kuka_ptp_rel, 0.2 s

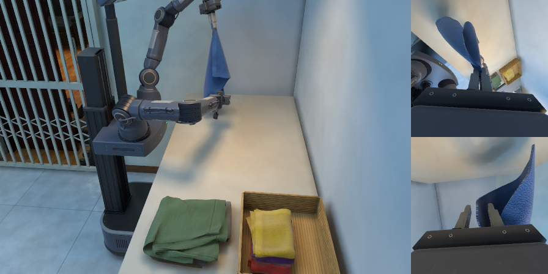R joints 14 74 54 96 -1 8 96, 482 190 153, 11 94 -31, -99 12 0, 36. L joints 18 15 56 50 -20 109 78, 430 193 546, 23 -35 -91, 75 -53 39, 3. Torso joints 485. Base. Camera 592 -1581 973, -10 85 -52, 99 11 -1

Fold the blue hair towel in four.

R: PTP_REL {A1 -0.93, A2 1.11, A3 -0.35, A4 -1.41, A5 -0.09, A6 0.05, A7 -0.24}
R: GRIP(26.4)
L: GRIP(0.0)
